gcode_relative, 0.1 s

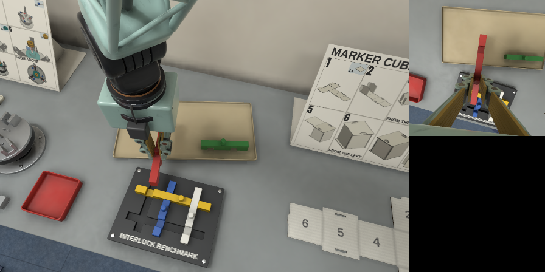R 755 353 124, 1 0 -100, -18 -98 0, 17. Base. Camera 469 284 688, 49 -8 -87, -10 -99 3

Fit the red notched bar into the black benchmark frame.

G91 G1 X-14.6 Y-2.2 Z0.1 A0.0 B-0.1 C6.9 S0.0
